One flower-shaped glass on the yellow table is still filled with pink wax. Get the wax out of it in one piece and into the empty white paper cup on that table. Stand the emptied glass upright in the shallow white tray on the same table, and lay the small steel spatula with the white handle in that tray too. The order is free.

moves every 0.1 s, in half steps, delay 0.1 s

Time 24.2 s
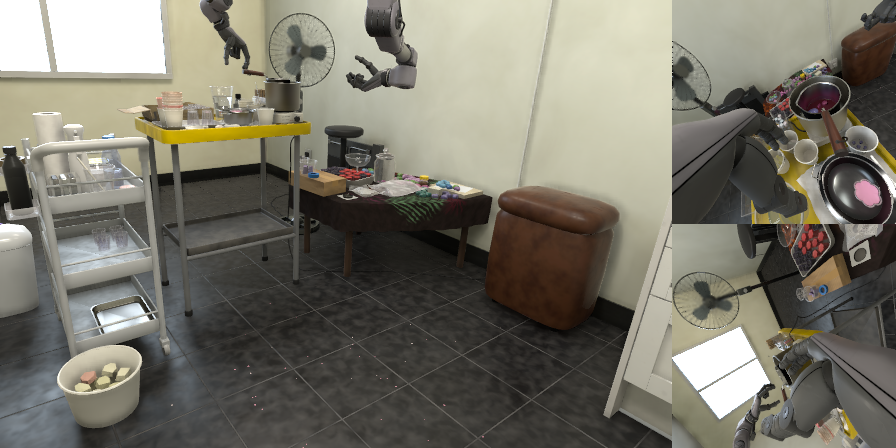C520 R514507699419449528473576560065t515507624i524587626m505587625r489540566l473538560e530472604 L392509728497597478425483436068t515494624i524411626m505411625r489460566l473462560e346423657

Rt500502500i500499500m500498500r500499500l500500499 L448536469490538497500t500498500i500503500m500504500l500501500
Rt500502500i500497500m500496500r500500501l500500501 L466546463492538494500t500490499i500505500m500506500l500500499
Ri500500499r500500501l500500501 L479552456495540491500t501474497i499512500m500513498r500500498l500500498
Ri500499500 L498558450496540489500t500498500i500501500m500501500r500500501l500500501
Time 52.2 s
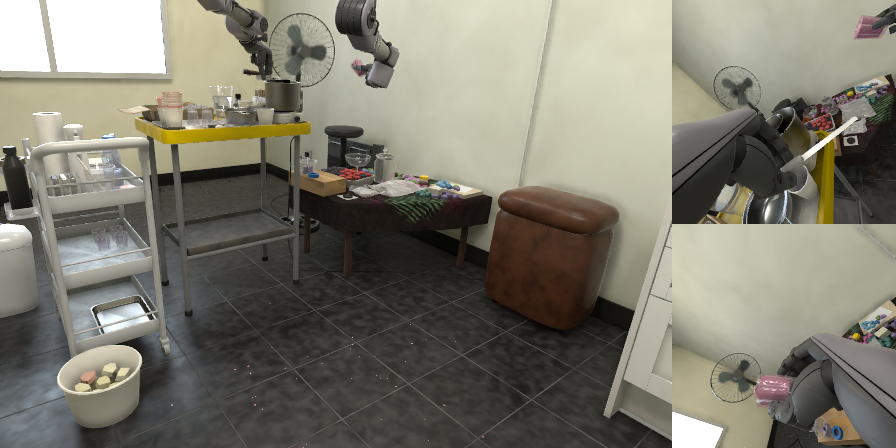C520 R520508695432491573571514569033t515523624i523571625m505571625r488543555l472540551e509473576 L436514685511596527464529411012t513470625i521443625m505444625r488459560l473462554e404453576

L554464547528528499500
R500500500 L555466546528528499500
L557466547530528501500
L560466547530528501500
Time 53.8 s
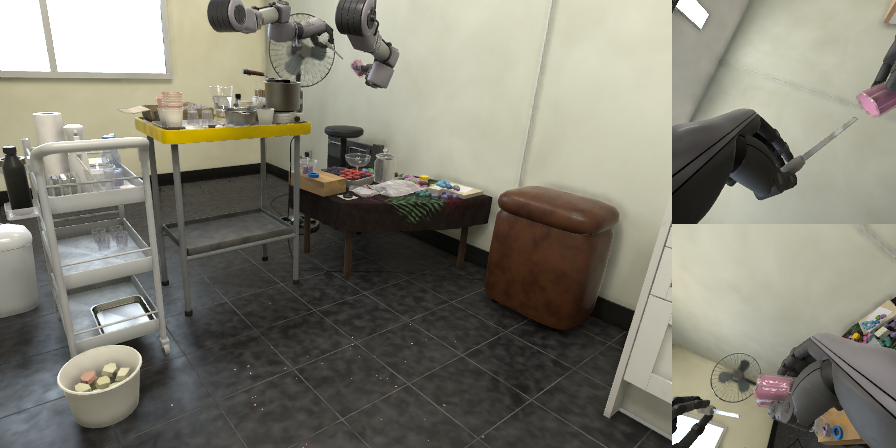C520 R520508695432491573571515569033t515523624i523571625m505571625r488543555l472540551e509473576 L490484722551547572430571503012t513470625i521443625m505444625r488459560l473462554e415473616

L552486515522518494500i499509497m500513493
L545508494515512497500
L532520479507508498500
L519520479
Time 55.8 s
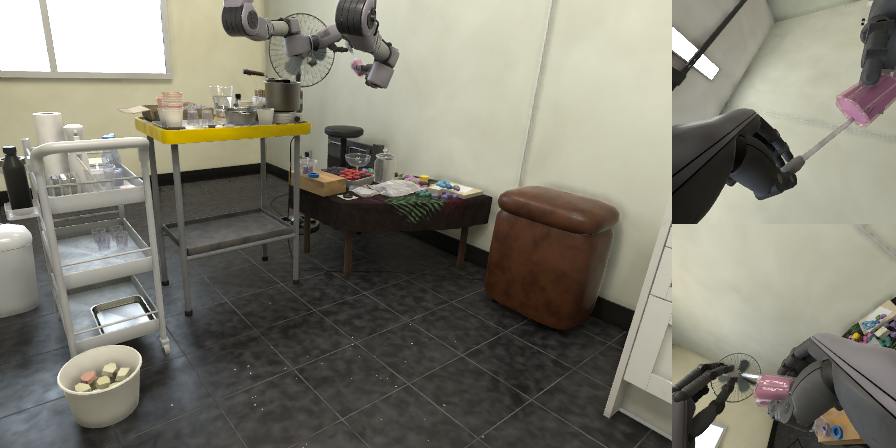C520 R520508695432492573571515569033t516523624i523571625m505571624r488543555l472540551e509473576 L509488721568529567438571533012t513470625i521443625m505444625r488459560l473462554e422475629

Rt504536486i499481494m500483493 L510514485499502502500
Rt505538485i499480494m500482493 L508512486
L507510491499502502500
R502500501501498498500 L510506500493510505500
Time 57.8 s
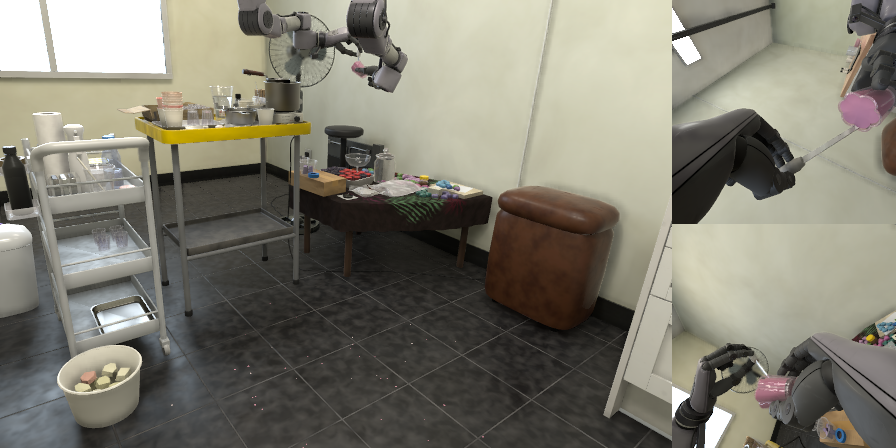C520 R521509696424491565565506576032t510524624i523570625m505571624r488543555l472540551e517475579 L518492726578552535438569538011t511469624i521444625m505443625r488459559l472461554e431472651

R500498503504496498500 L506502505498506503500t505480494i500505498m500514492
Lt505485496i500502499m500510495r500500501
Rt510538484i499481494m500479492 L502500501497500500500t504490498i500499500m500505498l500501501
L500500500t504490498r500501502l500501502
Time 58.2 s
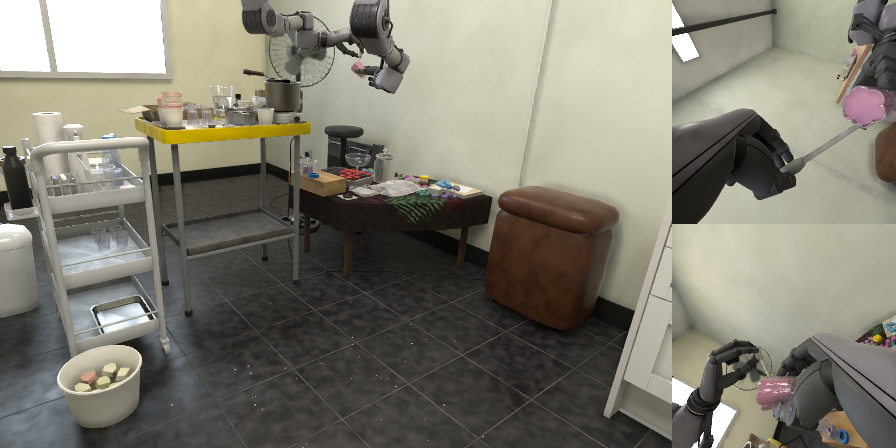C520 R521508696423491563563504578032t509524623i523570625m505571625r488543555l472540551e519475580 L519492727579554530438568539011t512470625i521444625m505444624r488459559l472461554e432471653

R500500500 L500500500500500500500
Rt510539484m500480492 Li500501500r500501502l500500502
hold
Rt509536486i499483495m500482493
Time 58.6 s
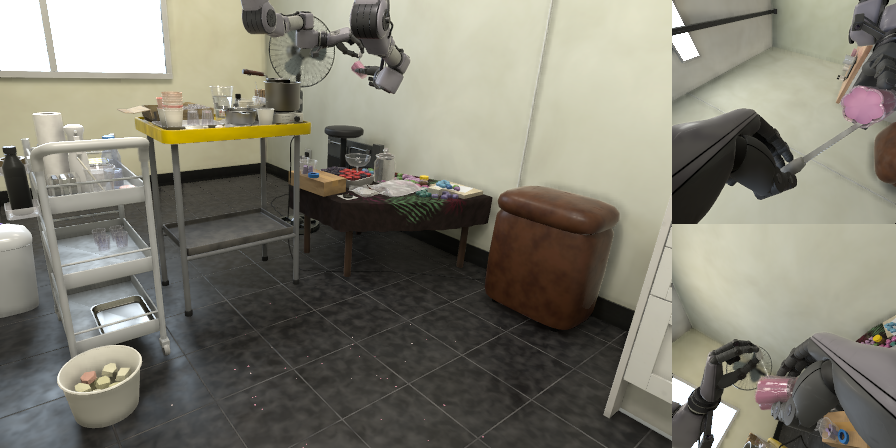C520 R521508696423491563563504578032t511523624i523570625m505571625r488543555l472540551e519475580 L519492727579554530438568539013t513471625i521443625m505444625r489460561l473462556e433471653

R497500500500502500500t507529490i499486496m500486495l500500499 L496500499501494498500
R497502500499504502500t506528491i499487497 L488500499501488496500
R496502499499506502500 L481500495503482492500
R496502499499508502500 L475498496505478491500
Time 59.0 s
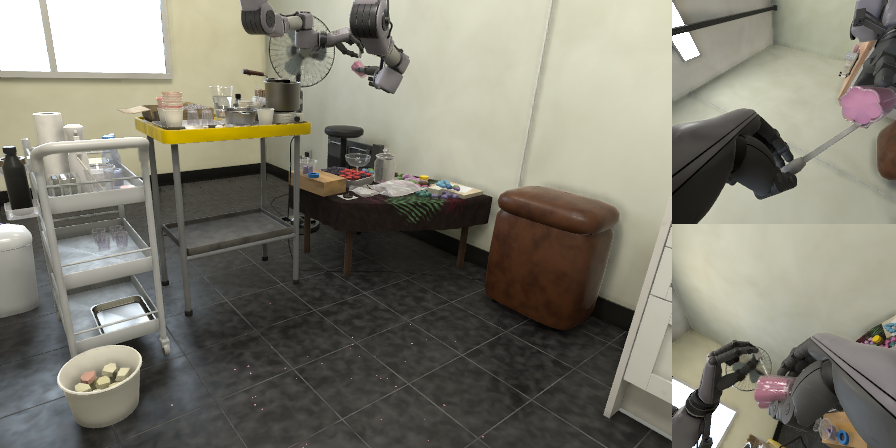C520 R521509696424491564564504577033t515523624i523571625m505571625r488543555l472540550e517475579 L518492727578552535437569536013t513471625i521443625m505444625r489460562l473461556e430473649

R496500499499508502500 L477498494505474491500
R494500501500506503500 L475500493505474491500
R497502500500506503500 L476500492506474489500
R497502500499506502500 L476500492506472489500
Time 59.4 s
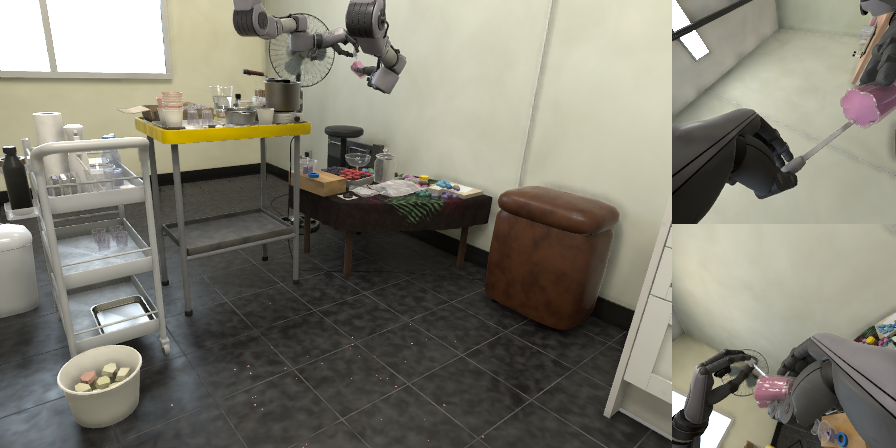C520 R520509696427490568568505574033t515523624i523571626m505571625r488543555l472540550e516474579 L513492727574547548436572528013t514470625i521442625m505444625r489460562l473461556e427474641

R496502499499508502500 L479498488507472491500
R496502499499508502500 L481500485507474491500
R496502499499506502500 L481500485509474492500
R496500499499506502500 L482500484509474492500
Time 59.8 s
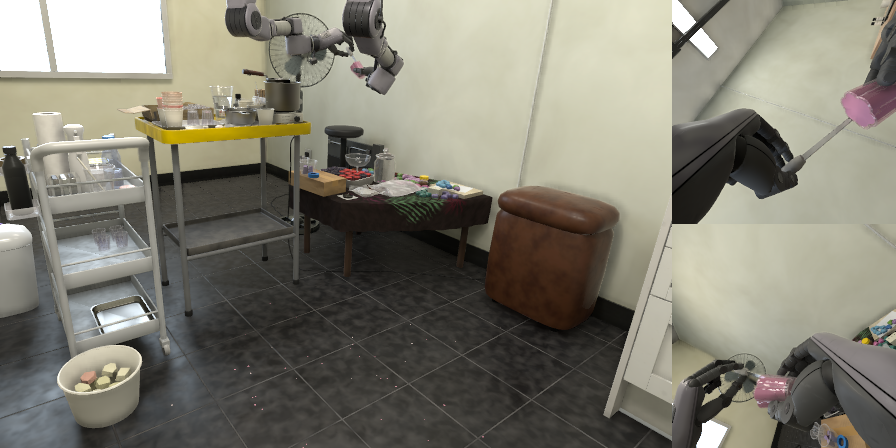C520 R520510696431490571571507570033t515523624i523571626m505571625r488543555l472540550e513474578 L508492725566539564437575520013t514470625i521442625m505444625r489460562l473461556e423475631

R496500499499508502500 L484500482510474490500
R496502499499508502500 L486502482509476492500
R497502500499506502500 L492504484508482493500
R497502500499506502500 L498504486505490494500t501491498i500503499r500500501
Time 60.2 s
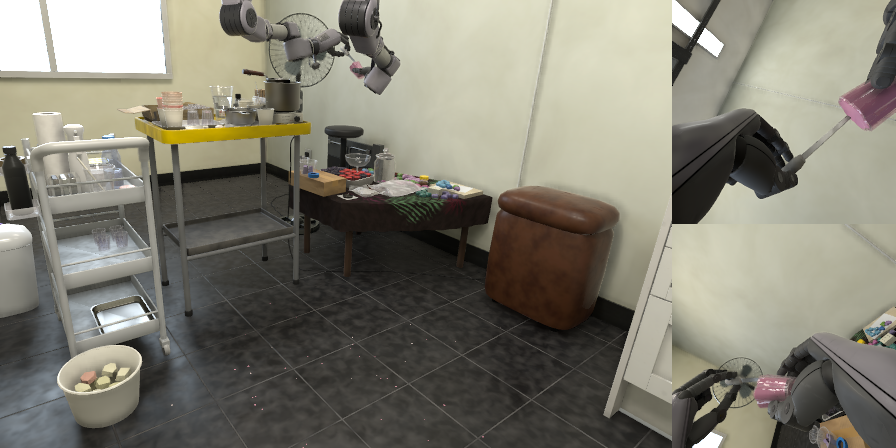C520 R519510696435490575574508566033t515523624i523571626m505571625r488543555l472540550e511474577 L504491722556531577438578513012t514470625i521442625m505444625r489460562l473461556e422474622

L502502491504496495500m500504498
Rt504532489i499483495m500485495l500500501
Rt504534488i499482495m500484494 Lt501492498
Rt504536486i499481494m500483493 L501500498500500500500
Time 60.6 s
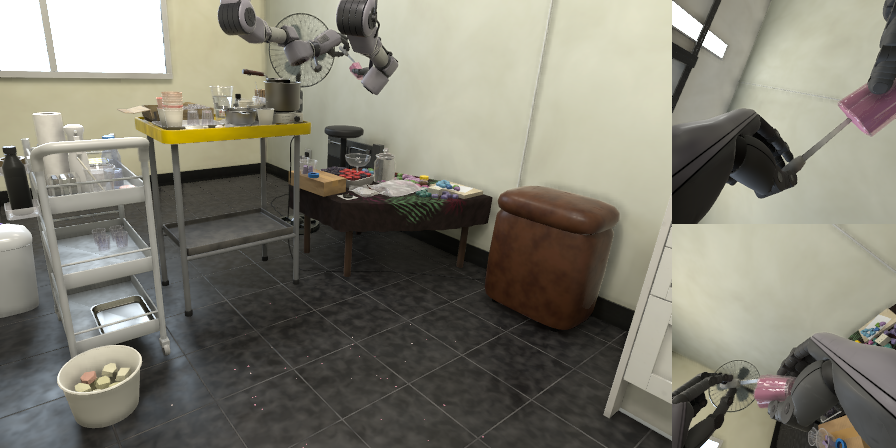C520 R519510696437490577576509564033t515523624i523571625m505571625r488543555l472540550e510474577 L504492720552527581440579512011t514469625i521442625m505445625r489460563l473461556e421474620

Rt505539483i499479493m500481492
hold
L501500498502502501500
Rt506539484 L512500497503514505500
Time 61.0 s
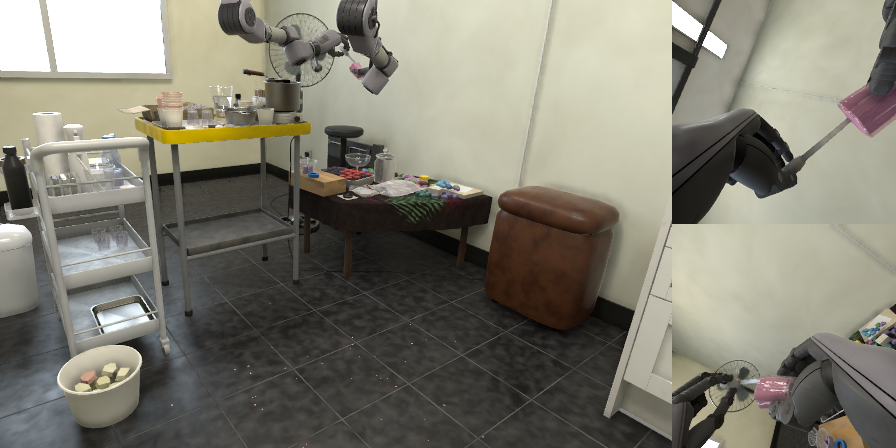C520 R519510696437490577576509564032t514523624i523570625m505571624r488543555l472540551e510474577 L504491720552527581440579513011t514469625i521442625m505445624r489460563l473461556e421474620

Rt506536486i499481495m500482494 L522500497507524511500
Rt505532488i499484495m500484494l500500499 L521504496505520509500
Rt505527491i499486496m500487495 L515510494501510506500
Ri499486496 L512510497495510506500
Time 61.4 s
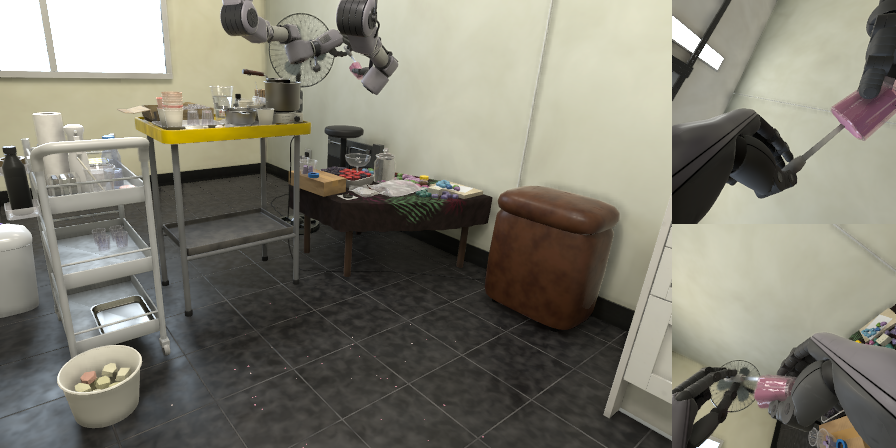C520 R519510696437490577576509564032t515523624i523571625m505571625r488543555l472540551e510474577 L507492719560527575438575523011t514469625i521442625m505445624r489460563l473461556e423474623

R501500498501498498500 L513506505491514508500
R503500502502494497500t503530490i499484496m500486495 L515504514491518508500
R505500504502492497500t503528491i499485496m500487496 L515506514491516508500
R503500502502494497500t503532489i499483496m500485495 L514504511492514507500
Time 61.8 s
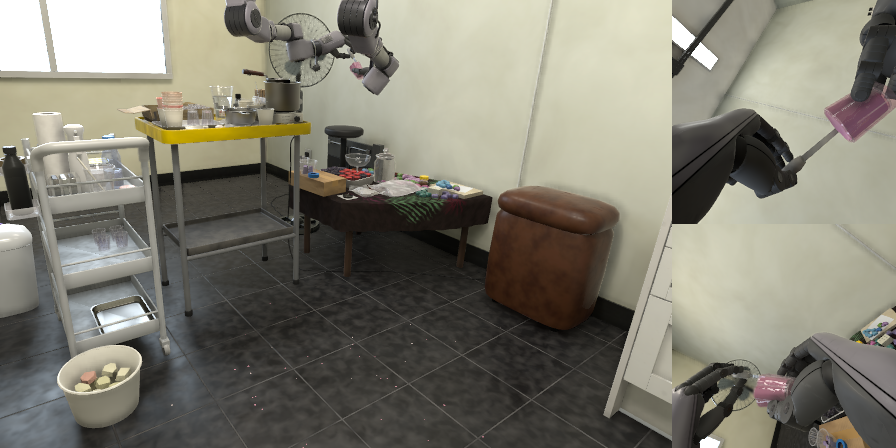C520 R519510696435490576575508565033t516523624i523571625m505570624r488543555l472540550e511474577 L510494720565533568437573525011t514469625i521442625m505445624r489460563l473461556e425475626

R502500501502494497500t503536486i499481495m500484494l500500501 L513504510493510505500t499492498
Rt502540483i499479493m500482493 L508504506495506503500
L505502504499504502500
Rt501539483m500483493
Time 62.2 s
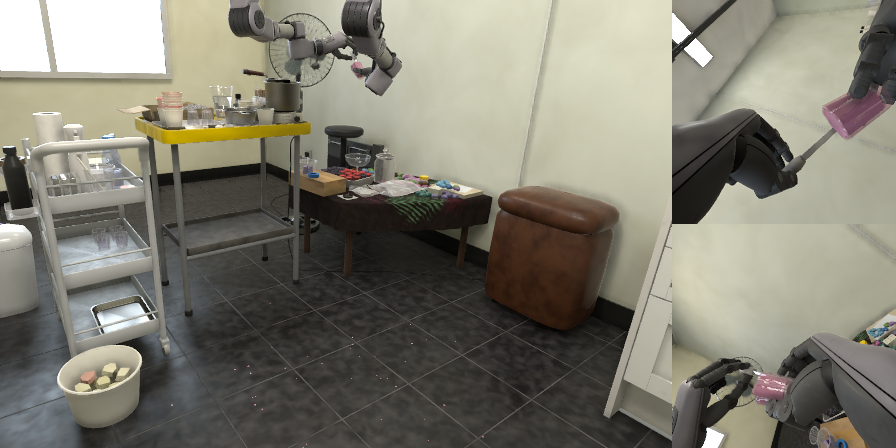C520 R520510696433490573573506568032t518523624i523571625m505569624r488543555l472540551e513474578 L513495721569539561436572526011t514470625i521443625m505446624r489460563l473461556e427475631

Rt501539483i499479494 L502500501500500500500
Lt499490497i500503499m500503499
hold
L502498501t499489497i500504499r500500499
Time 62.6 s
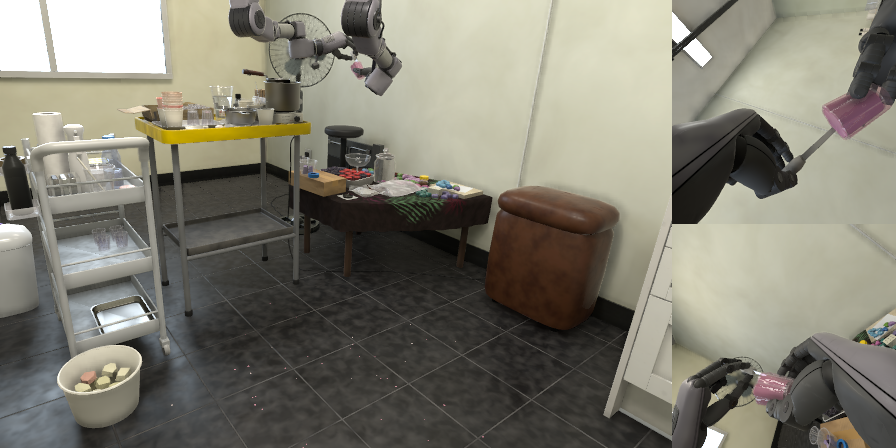C520 R520510696433490574573506568032t518523624i523571625m505570624r488543555l472540551e513474578 L513495721570539560436572527011t514470625i521443625m505446624r489460563l473461556e427475631

L503496502503504500500
R498500499503496500500t500539483i499479494 L503492502505508497500
R497500500504496498500 L503490505507510495500
R498502499502496497500 L506490505508512496500
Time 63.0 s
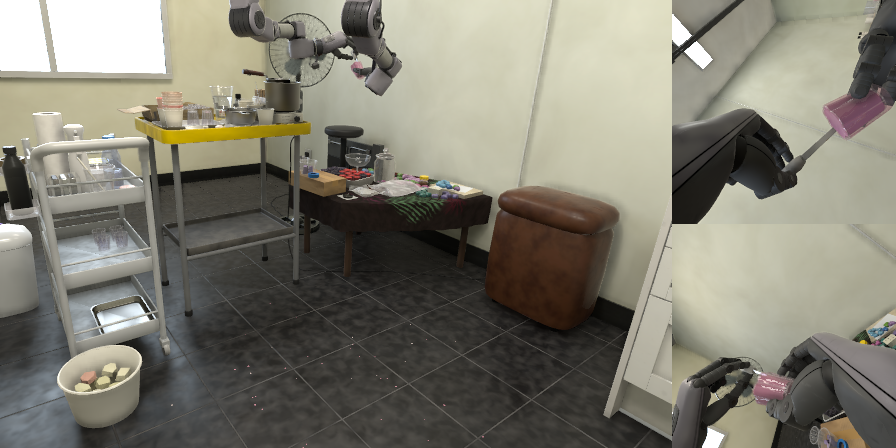C520 R520510696433489573573506568032t517523624i523571625m505570624r488543555l472540551e513474579 L513494721572537558438572531010t514470625i521443625m505446624r489460562l473461556e426475634

R500502497501494496500 L508488506507512498500
L508488509506512499500
R500500500502494497500 L508490509503512502500
R499500502502494497500 L510492510502512504500
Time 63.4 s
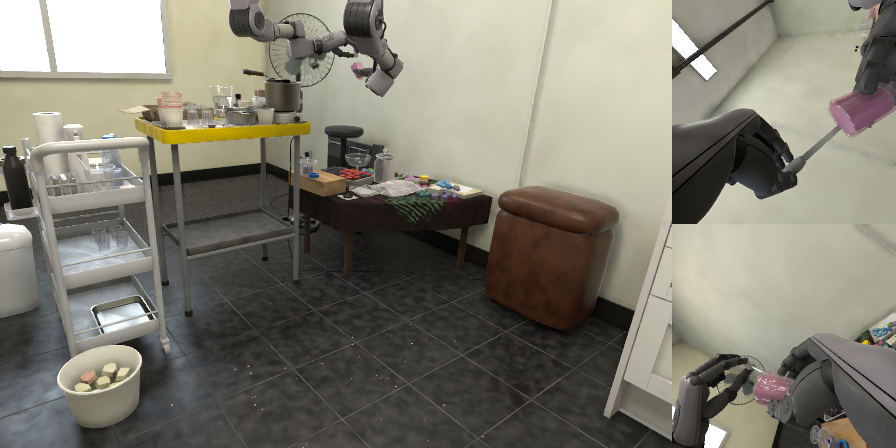C520 R520510696431489572572505569032t516523624i523571625m505570624r488543555l472540551e514474579 L515492722577534553442571539011t514470625i521444625m505446623r489460562l473461556e426474639

R500500503504494495500 L510494510499510504500
R502500501502494497500 L508496509499508504500
R498502499502494497500 L507496508499504504500
Rt500539483i499479494m500482493 L505498504499502502500t499487496i500502499m500501500
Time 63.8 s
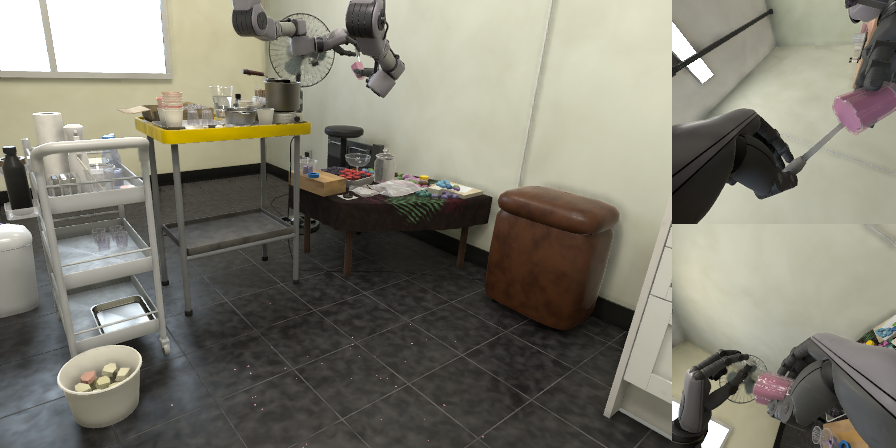C520 R520510697430488570571503571032t516523624i523571625m505570625r488543555l472540551e516474580 L516491723580537548442570542011t514471625i521444625m505447623r489460562l473461556e427474643

Lt499486496
L502498504
Lt498488497i500501500m500500501
R498500499 Lt498489497
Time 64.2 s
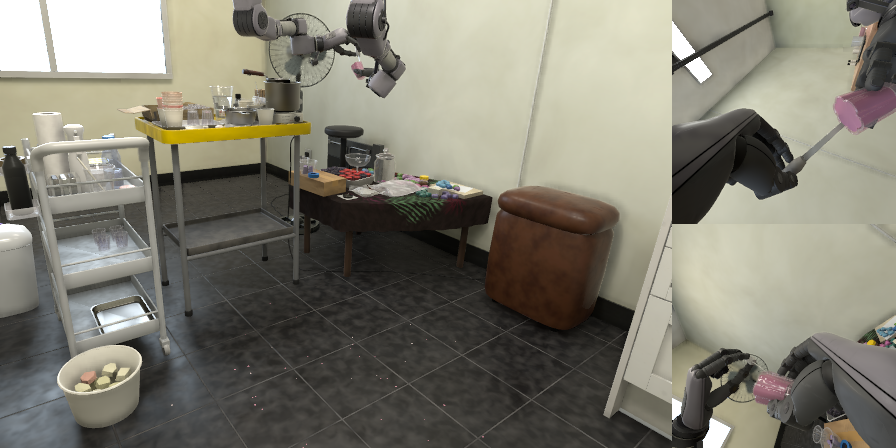C520 R520510697430488570570503571032t516524624i523571625m505570625r488543555l472540551e516475580 L516491724580538547442570542011t514471625i521444625m505447622r489460562l473461556e427474643

hold
hold
R497502498500498497500 L501498498502494504500
R495502496498500499500 L498496496502488507500
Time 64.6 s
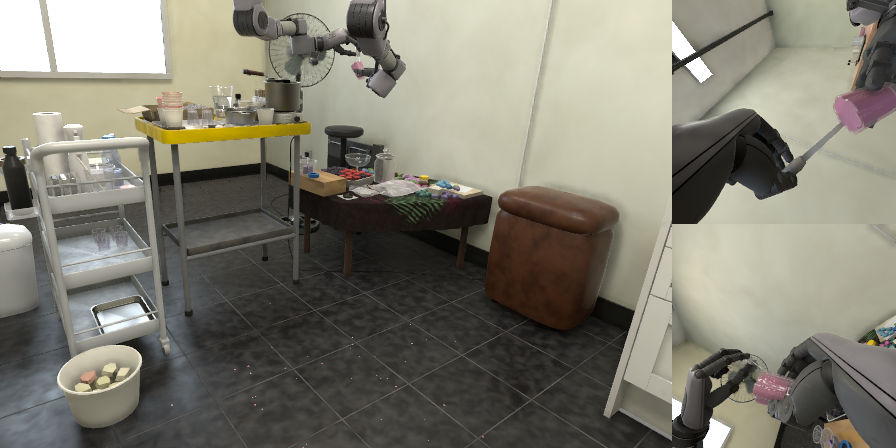C520 R520510697430488570570503571032t516524624i523571625m505570625r488543555l472540551e516475580 L516491724580538547442570542011t513471625i521443625m505447623r489460562l473461556e427474644

R495500496498500499500 L493496492504482508500
R495500496498500499500 L492496491505476509500
L493494489505474509500
R498500499498502499500 L493496487507476508500t502494499i500503499m500502500r500500501
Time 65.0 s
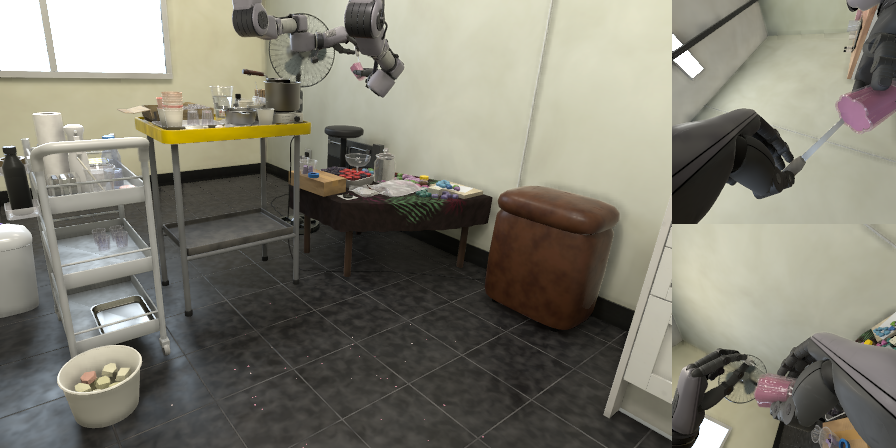C520 R520510696431489571571505570032t511524624i523570625m505571625r488543555l472540551e515474579 L514490723570541558432565535006t511466624i521443625m505446624r489460562l473461556e430474631

R497500500t506538484i499481495m500480492 L490498484508480503500t503495499
R496498499499502502500 L489504481510482497500m500503499
R497498500499502502500t509538484i499482495m500479491 L494510478509490495500t502495499i500503499
R497498500499504502500 L499514479508496493500t503496499m500501500
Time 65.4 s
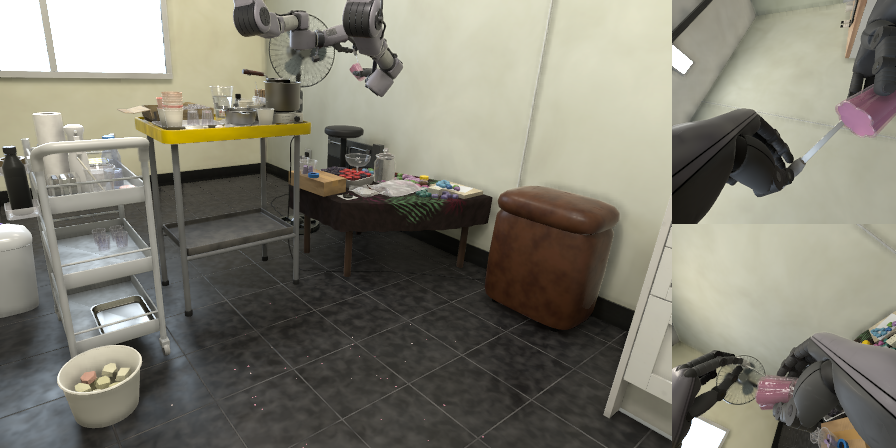C520 R520510696432489572572505569032t509524623i523570625m505572625r488543555l472540551e514474578 L512490720561539568427562530002t513463623i521445624m505448624r489460563l473461556e431474624

R499498502499504502500t511538484 L504514485504500495500t502496499i500502500
R498500499 L507514488t502496499i500502500m500501500
R500500500497502500500 L506508492500504500500t500502502i500499501m500500502r500500503l500501503
R500500500 L504504495t500501502i500502501m500501502
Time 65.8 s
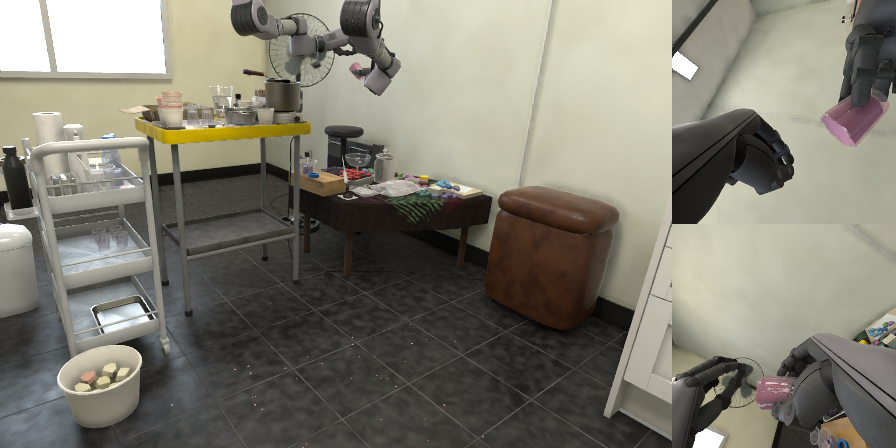C520 R519510696434489574574507567032t511524624i523570625m505571625r488543555l472540551e512474578 L513493717562535571429563531000t515459622i521447624m505449624r489460563l473461556e431474621

Lt500500502i500503501m500501501r500500503
Lt500497500
Lt501487495i499507497m500506496r500500499
Lt503474488i499514493m500512493r500500497l500500498
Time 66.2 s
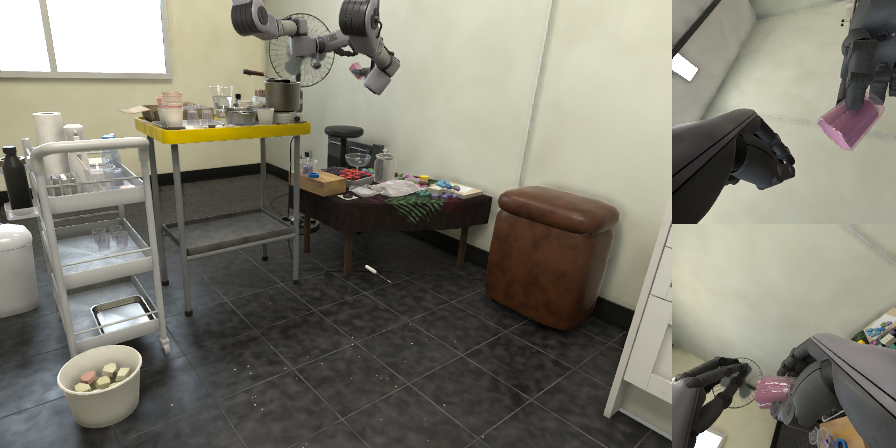C520 R519510696434490575574507567032t512524624i523570625m505571625r488543555l472540551e511474577 L513493716563535570429563532000t515460625i521448626m505450625r489460566l473462559e430474621

Rt509539484i499481494m500480492 Lt505468483i499517491m500515491
Lt503478490i499513495m500510495r500500497l500500497
Lt502487495i499508497m500504498r500500497
Rt506532488i499485496m499484494l500500499 Lt501497498i500503499m500499500l500500498
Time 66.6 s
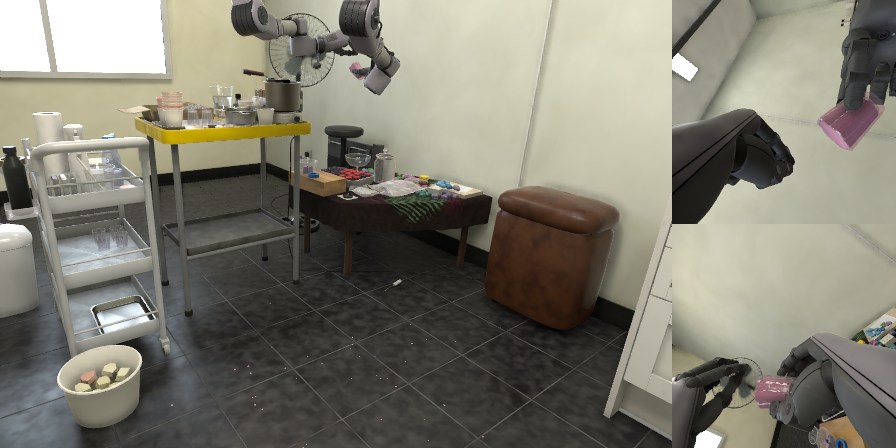C520 R519510696434490575574507567032t515523624i523570625m505570625r488543555l472540551e511474577 L513493716563535570429563532000t515456623i521448626m505453624r489460562l473462557e431474621

Rt505528491i499487497m499487495 Lt500500499i500501499m500498500r500500498l500500498
Rm499487495 L493506502501502506500t500504500i500497500m500494501l500500499
Rm499487495 L482512504502506514500t499514501i501486501m500484502r500500503l500500502
L468518508502510524500t500522501i502480501m500478502r500500505l500500504
